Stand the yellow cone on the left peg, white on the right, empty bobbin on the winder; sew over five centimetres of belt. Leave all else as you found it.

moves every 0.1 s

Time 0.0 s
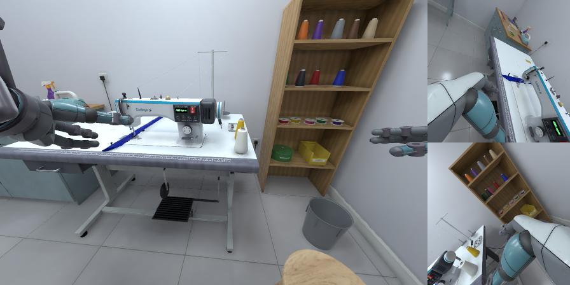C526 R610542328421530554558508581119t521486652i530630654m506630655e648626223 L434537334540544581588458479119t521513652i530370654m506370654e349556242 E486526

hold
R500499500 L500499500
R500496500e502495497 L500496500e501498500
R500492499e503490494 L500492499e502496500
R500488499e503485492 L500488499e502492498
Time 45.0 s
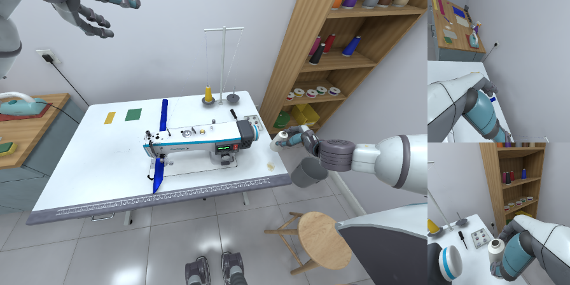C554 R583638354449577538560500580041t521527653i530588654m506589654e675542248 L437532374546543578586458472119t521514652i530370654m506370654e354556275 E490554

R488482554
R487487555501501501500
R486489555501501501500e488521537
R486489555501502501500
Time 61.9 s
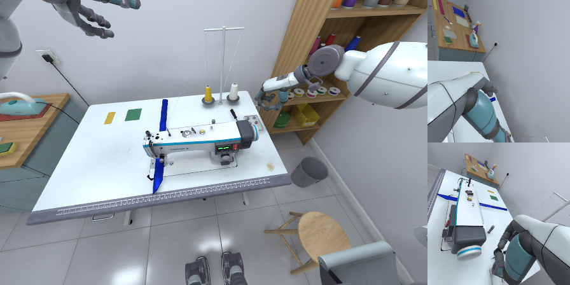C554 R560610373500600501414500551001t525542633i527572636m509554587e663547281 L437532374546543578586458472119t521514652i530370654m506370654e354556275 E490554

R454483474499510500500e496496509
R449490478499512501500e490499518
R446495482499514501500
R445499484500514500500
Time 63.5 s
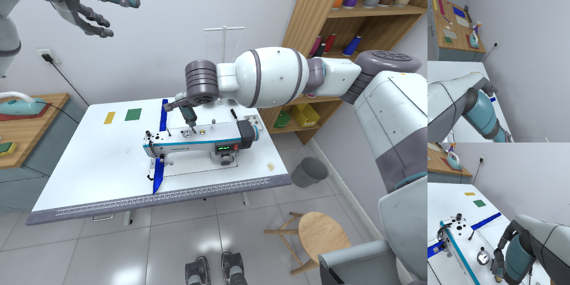C554 R476610352500600500452500588001t525542633i527572636m509554587e607555335 L437532374546543578586458472119t521514652i530370654m506370654e354556275 E490554

R491503499m500500499
Rm500500498
hold
hold
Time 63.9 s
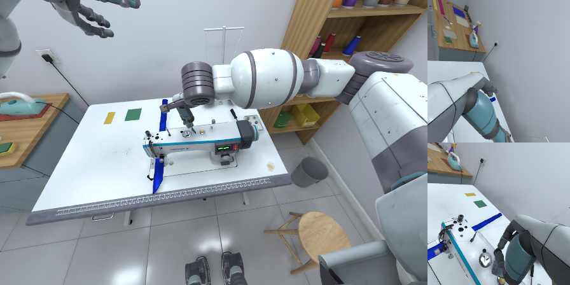C554 R474610352500600500452500588001t525542633i527572636m509554585e604556336 L437532374546543578586458472119t521514652i530370654m506370654e354556275 E490554

R500506500
R499513500
R499521500500501500500
R499524499e497511499
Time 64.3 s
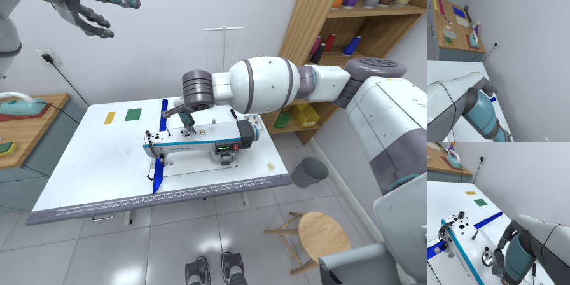C554 R474617352500600500452500588001t525542633i527572636m509554585e603559335 L437532374546543578586458472119t521514652i530370654m506370654e354556275 E490554

R499522499
R499516500
R500512500
R500508500
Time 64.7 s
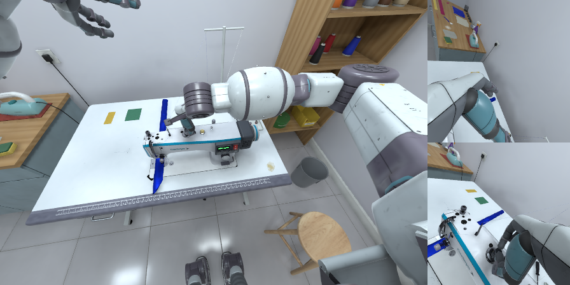C554 R473623352500600500452500588001t525542633i527572635m509554585e603563335 L437532374546543578586458472119t521514652i530370654m506370654e354556275 E490554

R500505500
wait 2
Rm500500501
R500504500
R500502500m500500502
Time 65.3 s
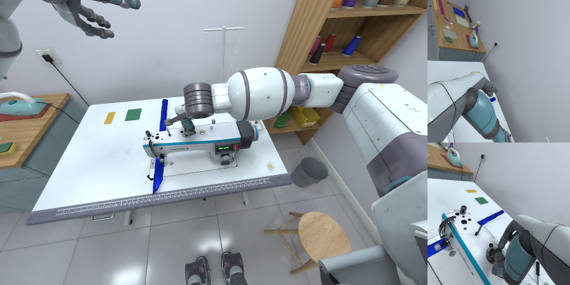C554 R473623352499600500452499588001t525542633i527572635m509554586e603563335 L437532374546543578586458472119t521514652i530370654m506370654e354556275 E490554

R500501500
hold
R500501499
hold
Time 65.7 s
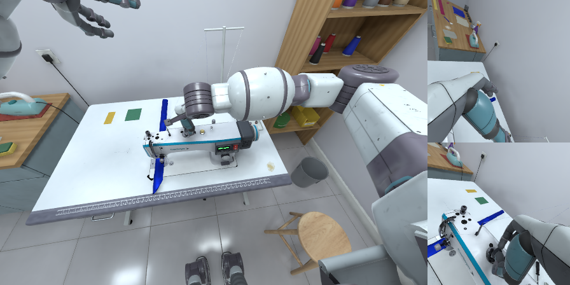C554 R473623352499600500452500588001t525542633i527572635m509554587e603563335 L437532374546543578586458472119t521514652i530370654m506370654e354556275 E490554

hold
R501500501
hold
R501501502
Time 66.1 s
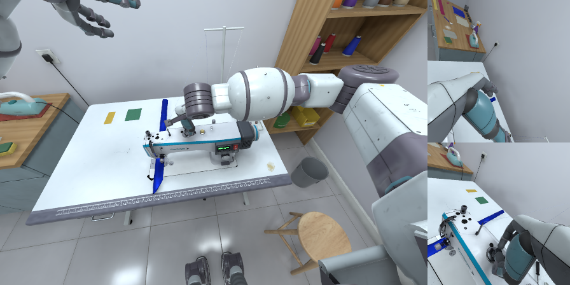C554 R473623352500600500452500588001t525542633i527572636m509554587e603563335 L437532374546543578586458472119t521514652i530370654m506370654e354556275 E490554

Rm500500499
R500501502
R499501502
R499501501
R498501500t501504498
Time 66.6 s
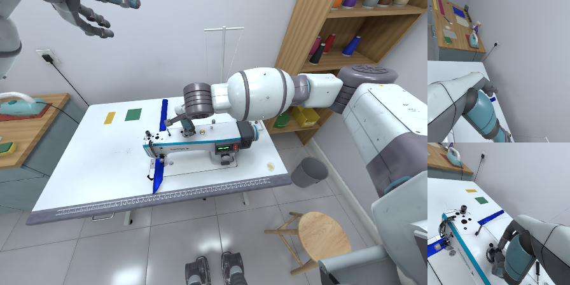C554 R473623352500600500452500588001t525542633i527572635m509554586e603563335 L437532374546543578586458472119t521514652i530370654m506370654e354556275 E490554

hold
R500501499m500500501
R501501498
hold
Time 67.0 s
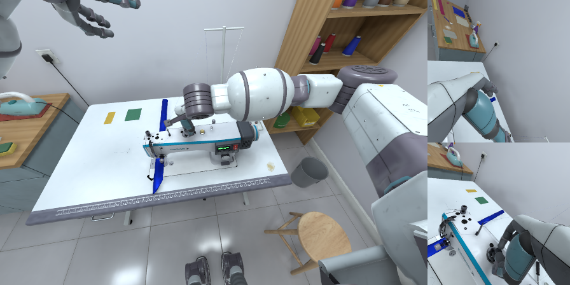C554 R473623352500600500452500588001t525542633i527572636m509554587e603563335 L437532374546543578586458472119t521514652i530370654m506370654e354556274 E490554

R501502500
R501503501
hold
R500502501
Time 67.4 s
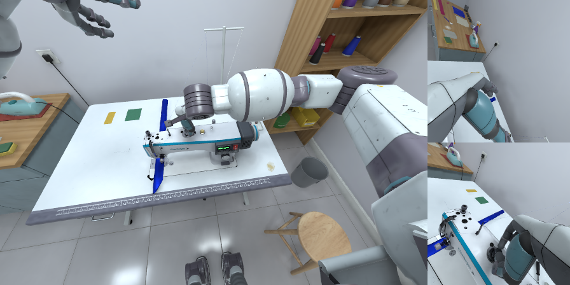C554 R473624352500600500452500588001t525542633i527572635m509554587e603564335 L437532374546543578586458472119t521514652i530370654m506370654e354556275 E490554

hold
hold
R500505501m500500501
R500508501
R501510500
